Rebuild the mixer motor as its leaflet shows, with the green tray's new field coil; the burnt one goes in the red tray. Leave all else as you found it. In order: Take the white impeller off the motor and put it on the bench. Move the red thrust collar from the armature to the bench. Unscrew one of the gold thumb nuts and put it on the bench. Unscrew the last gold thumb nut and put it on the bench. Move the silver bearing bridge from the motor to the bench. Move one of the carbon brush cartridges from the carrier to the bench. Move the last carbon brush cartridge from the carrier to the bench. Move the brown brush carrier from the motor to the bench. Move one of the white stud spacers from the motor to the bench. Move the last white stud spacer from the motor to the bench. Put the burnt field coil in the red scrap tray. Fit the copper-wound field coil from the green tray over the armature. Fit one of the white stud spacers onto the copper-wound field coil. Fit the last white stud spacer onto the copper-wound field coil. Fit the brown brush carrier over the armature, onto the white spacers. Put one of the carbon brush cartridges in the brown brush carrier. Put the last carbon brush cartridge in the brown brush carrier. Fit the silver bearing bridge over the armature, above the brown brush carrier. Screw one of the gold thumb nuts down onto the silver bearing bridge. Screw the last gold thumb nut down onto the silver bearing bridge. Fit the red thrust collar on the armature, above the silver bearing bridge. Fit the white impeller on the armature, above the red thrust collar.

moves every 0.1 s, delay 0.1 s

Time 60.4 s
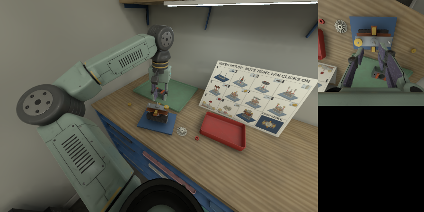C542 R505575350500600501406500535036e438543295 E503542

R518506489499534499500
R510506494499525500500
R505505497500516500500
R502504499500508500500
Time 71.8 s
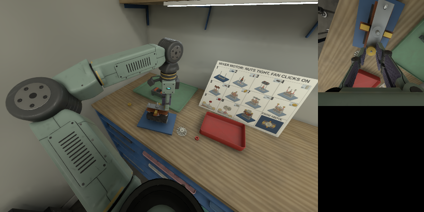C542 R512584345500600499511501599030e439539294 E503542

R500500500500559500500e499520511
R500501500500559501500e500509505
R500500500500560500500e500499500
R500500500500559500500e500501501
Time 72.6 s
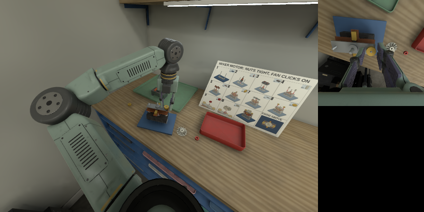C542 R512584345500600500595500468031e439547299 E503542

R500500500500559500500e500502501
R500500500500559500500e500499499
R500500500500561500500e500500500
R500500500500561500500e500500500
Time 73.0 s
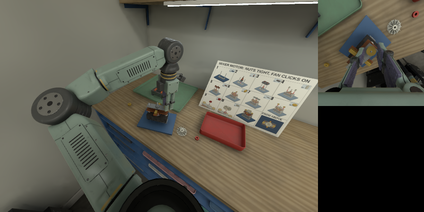C542 R512584345500600500535500406031e439547299 E503542

R501500500500560500500e500496498
R500500500500560500500e500500500
R500500500500559500500e499499499
R500500500500560500500e500500500
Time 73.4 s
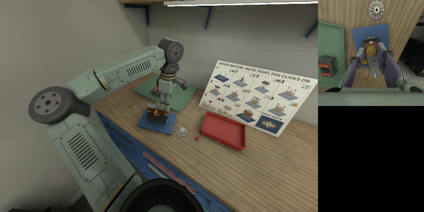C542 R512584345500600500448500415031e439547298 E503542

R500500500500560500500e500500500
R501500500500559500500e500500500
R500500500500560500500e500502501
R500500499500561500500e500499499
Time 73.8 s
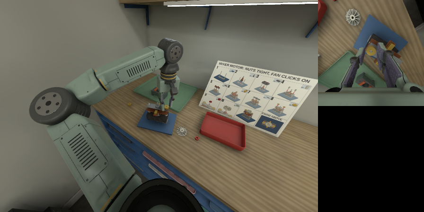C542 R512584345500600500401500486031e439547298 E503542

R500500500500559500500e500504502
R500500500500557500500
R500501500500535500500
R500501500500512500500
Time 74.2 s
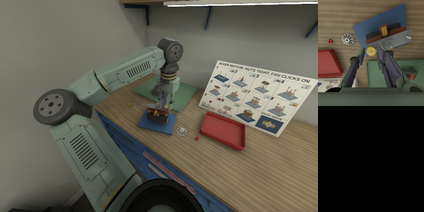C542 R512584345501600500427501568031e439550300 E503542

hold
hold
R500500500500498501482
R500500500500493500500
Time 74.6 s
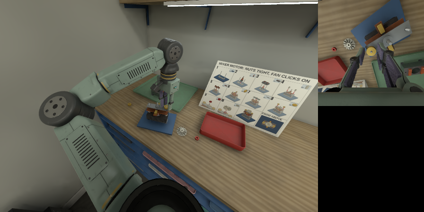C542 R512584345501600500435501576031e439552301 E503542

R500500500500474500500
R499500500500455500500e500479489
R500500500500444500500
R500500500500440500500
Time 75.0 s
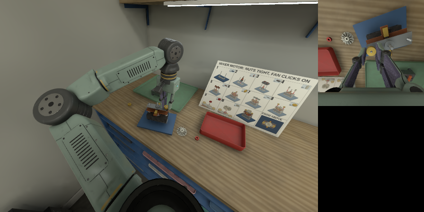C542 R512584345500600500412500547023e439547298 E503542

R500500500500440500500e502480489
R499500500500440500500e502487493
R499500500500440500500e501497499
R499500500500439500500e500499500
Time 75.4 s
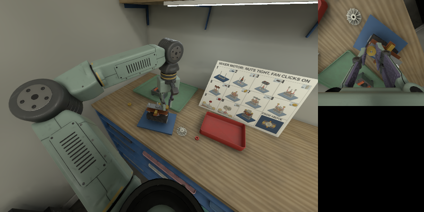C542 R512584345500600500408500462022e439539294 E503542

R500500500500440500500e500500500
R500500500500441500500e500503502
R500500500500439500500e500500500
R499500500500439500500e500498499
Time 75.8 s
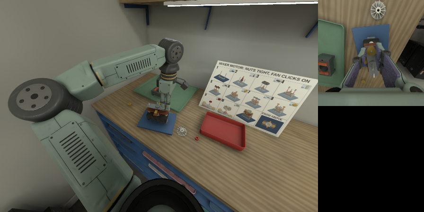C542 R512584346500600500472500404022e439539294 E503542

R500500500500441500500e499502501
R500500500500441500500e500499499
R500500500500441500500e500499499
R500500500500439500500e499503501
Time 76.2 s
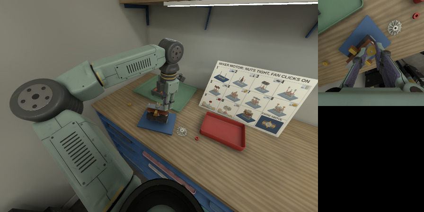C542 R512584345500600500558500418022e440539294 E503542

R500500500500439500500e500499499
R500500500500440500500e500499499
R500500500500439500500e499501500
R500500500500441500500e499499499
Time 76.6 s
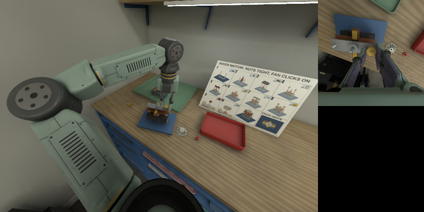C542 R512584345500600500600500495022e440538294 E503542

R500500500501439500500e499502501
R500500500501438500500e500500499
R500500500500439500500e500498498
R500500500500439500500e500501501
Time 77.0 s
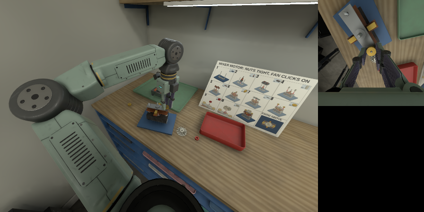C542 R512584345500600500567500574022e439539294 E503542

R500500500500439500500e500495497
R500500501500443500500
R500500501500465500500
hold
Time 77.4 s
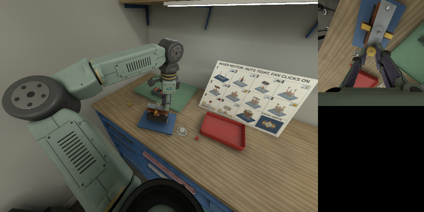C542 R512584345500600500486501599022e440535292 E503542

hold
hold
R500500500500525500514
R500500500500550500509e495525513
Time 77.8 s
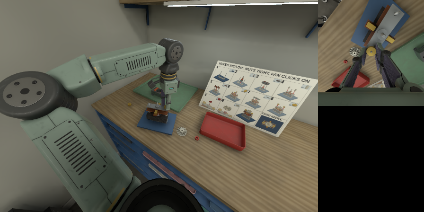C542 R512584345500600500474501597022e440534291 E503542

R500500501500561500500
R499500500500560500500
R500500500500561500500
R500501500500561501500e500511507
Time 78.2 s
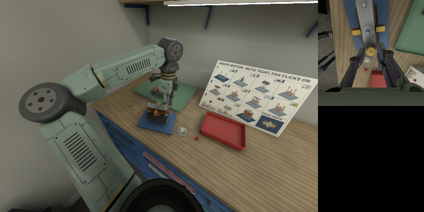C542 R512584345500600500551500586031e439544297 E503542

R500501500500559501500e501501502
R500500500500560500500e500500500
R500500500500559500500e500498499
R500500500500560500500e500498499
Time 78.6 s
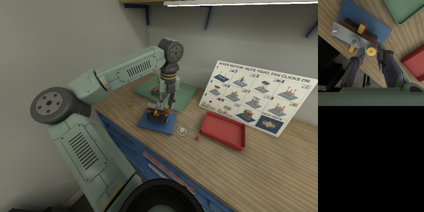C542 R512584345500600500599500513031e439547299 E503542

R500500500500561500500e500498499
R500500500500561500500e500498499
R500500500500560500500e500502501
R500500500500560500500e500500500
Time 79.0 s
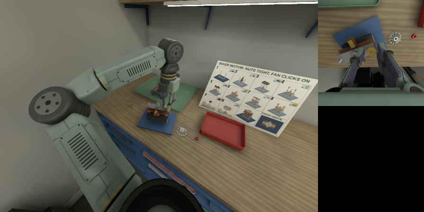C542 R512584345500600500572500431031e439547298 E503542

R501500500500560500500e500502501
R500500500500561500500e500500500
R500500500500561500500e500500500
R500500500500560500500e500500500
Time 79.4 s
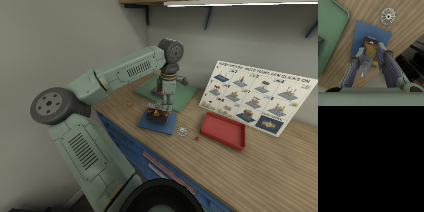C542 R512584345500600500491500400031e439547298 E503542

R501500500500560500500e500499499
R501500500500560500500e500502501
R500500500500561500500e500500500
R500500500500561500500e500501501
